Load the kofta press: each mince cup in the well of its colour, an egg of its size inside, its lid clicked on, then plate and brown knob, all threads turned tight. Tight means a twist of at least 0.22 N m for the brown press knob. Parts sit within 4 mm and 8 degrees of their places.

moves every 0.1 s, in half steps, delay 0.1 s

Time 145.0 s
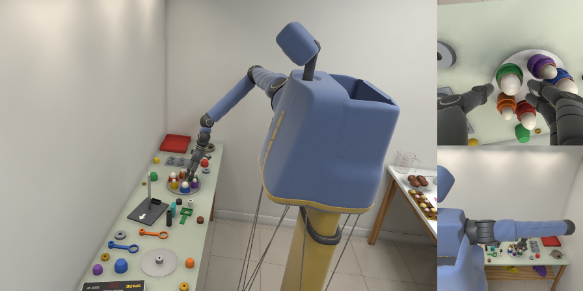C527 R480786696478597495475489404065t500456677i515543678m485543678e569632748

R502462499
R507442512502506499500
R516430537502516495500
R524434560501524493500
R528454576501530490500
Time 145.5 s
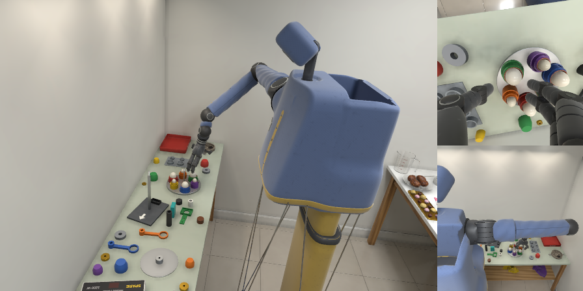C527 R481775700479598497469490406065t500455677i515543678m485543678e576626749

R531474581500534488500
R529486587500534488500
R531494586500534488500
R532496583499534489500
R533502585499534489500
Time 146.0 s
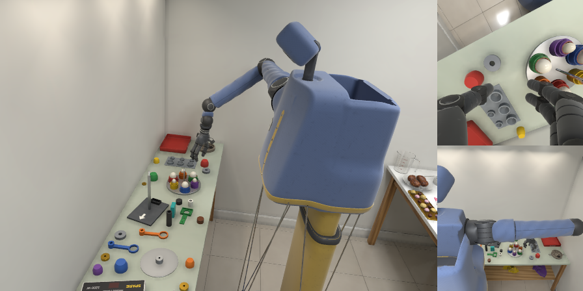C527 R489769723488599502441494420065t500455677i515543678m485543678e584620750

R531512586499534489500
R529524578499532489500
R525534566498526492500
R518532549499520494500
R512520530501512497500
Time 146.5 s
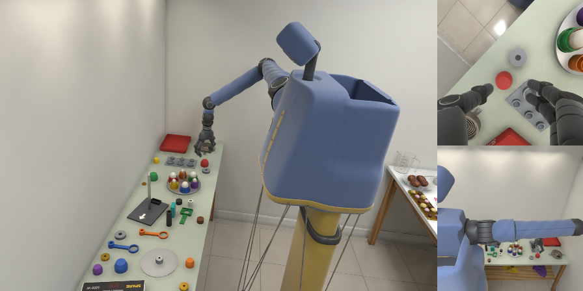C527 R497775746498600501419499441065t500455677i515543678m485543678e584620750

R507508512500506500500
R505500502500502500500
R504496498
hold
hold
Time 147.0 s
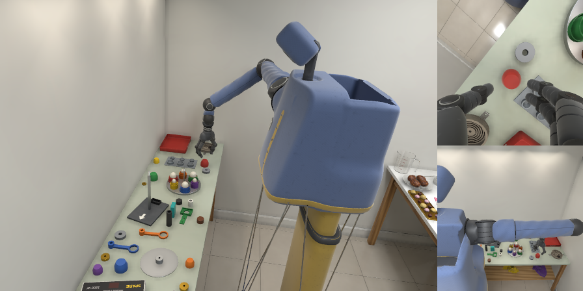C527 R499778750500600500416500446065t500455677i515543678m485543678e583621749

hold
R501516497
R501538497
R501554497
R501558497
R501552497
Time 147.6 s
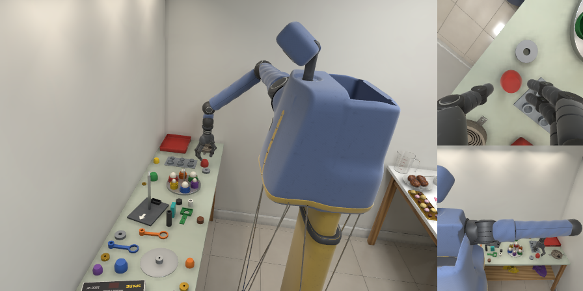C527 R499786750500600500416500446065t500455677i515543678m485543678e579625749

R502540499
R502522499
R504508498
R503502496
hold
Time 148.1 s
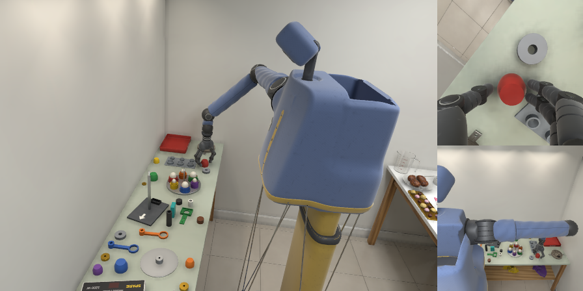C527 R499796750500600500416500446065t500455677i515543678m485543678e574630748

hold
hold
Rt500505500i500495500m500495500
hold
Rt500505500i500495500m500495500
Rt500506500i500495500m500495500
